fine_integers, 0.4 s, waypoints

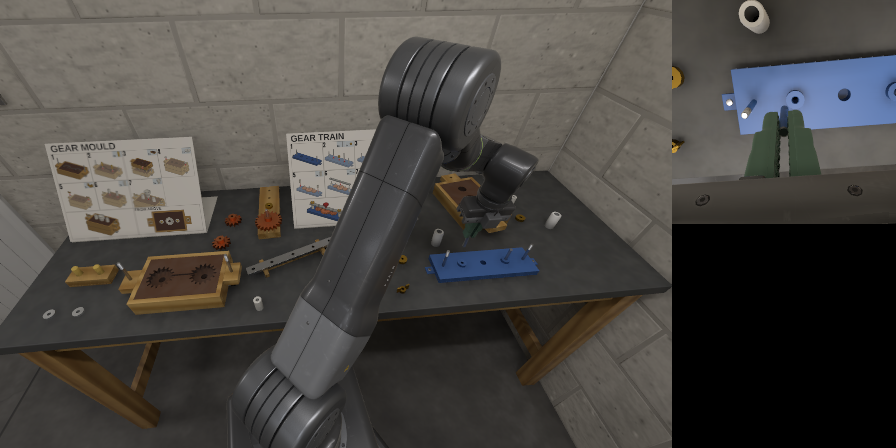R 354 -515 145, 17 -3 -98, -18 -98 0, 6. Base. Camera -90 -26 704, 70 -20 -69, -27 -96 0
35436,-51489,14486,31058,-2777,2712,638,0,0,0

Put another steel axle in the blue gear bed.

34667,-52725,9086,30979,-2773,2609,0,0,0,0
